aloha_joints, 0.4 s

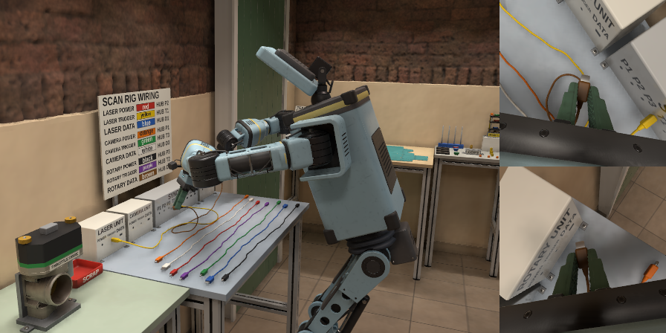R joints 110 35 -99 92 -118 84 -74, 597 -246 912, 32 -29 -90, -71 -71 -2, 16. L joints 100 30 -86 95 -125 97 -74, 568 184 915, 31 29 -91, 67 -74 -1, 16. Torso joints 443. Base. Camera -267 1656 1454, 34 -91 -23, -93 -35 1
[1.743, 0.519, -1.495, 1.665, -2.178, 1.689, -1.292, 0.14, 1.912, 0.619, -1.734, 1.601, -2.061, 1.467, -1.295, 0.14, 0.443, 0.000, 0.000, 0.000]

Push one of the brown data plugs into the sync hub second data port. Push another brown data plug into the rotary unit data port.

[1.766, 0.289, -1.526, 1.510, -2.187, 1.604, -1.461, 0.00, 1.921, 0.709, -1.746, 1.657, -2.073, 1.335, -1.572, 0.00, 0.443, 0.000, 0.000, 0.000]
